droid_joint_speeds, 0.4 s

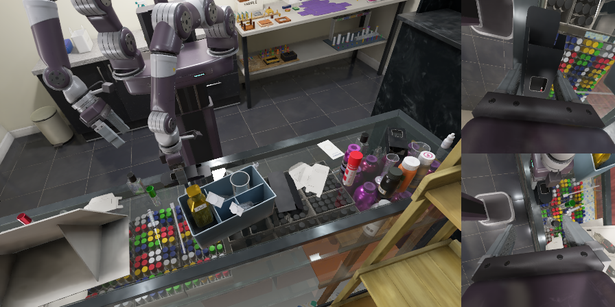R joints 25 12 24 119 53 35 16, 384 -227 196, 22 40 -89, 97 -1 24, 94. L joints -35 61 8 79 0 32 -54, 454 -82 32, 1 0 -100, 100 2 1, 64. Torso joints 940. Base. Camera 1073 14 682, -70 10 -70, 24 96 -11

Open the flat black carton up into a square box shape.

[0.00, 0.01, 0.00, 0.00, 0.00, 0.00, 0.01, 0.00, 0.00, -0.01, 0.01, 0.02, 0.00, -0.03, -0.01, 0.45, 0.000, 0.000, 0.000, 0.000]
